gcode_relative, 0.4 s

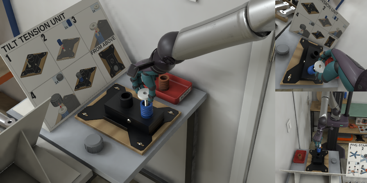R 607 -143 138, 0 0 -100, 97 -25 0, 37, tips 15 19 124, 24 71 125, 6 71 126, -10 41 57, -21 41 52. Camera 52 450 819, 54 -55 -64, -74 -67 -6

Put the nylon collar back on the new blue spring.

G91 G1 X-1.1 Y-0.2 Z-3.8 A0.0 B0.0 C0.0 S22.5
M100 (little) -0.4 1.2 -1.0
